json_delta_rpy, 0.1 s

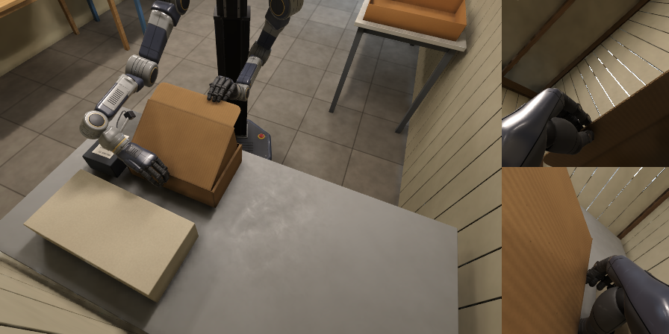R 670 -221 873, 11 24 -97, 40 88 26, 58, tips 13 10 124, 19 82 125, 4 84 125, -12 84 121, -27 87 110. L 458 -48 1017, 93 -37 1, 1 0 -100, 0, tips 14 -41 124, 21 -53 125, 2 -53 125, -13 -54 123, -28 -53 110. Base. Camera 1189 62 1642, -59 3 -81, 0 100 4

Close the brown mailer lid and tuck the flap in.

{"right": {"grip": 0.61}, "left": {"position": {"x": -0.1, "y": 0.0, "z": -2.2}, "rotation": {"roll": 0.0, "pitch": -0.5, "yaw": 0.0}}}
